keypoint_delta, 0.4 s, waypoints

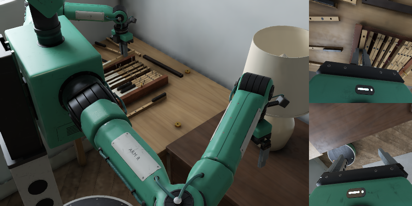R 216 765 762, 0 100 0, 49 0 -87, 110. L -202 952 1646, -1 100 0, 68 1 -74, 11. Base. Camera 1824, -3 61 79, 100 5 0

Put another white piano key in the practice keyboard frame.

R500500500500500500500500500 L496510499492501508509501493 B500500500
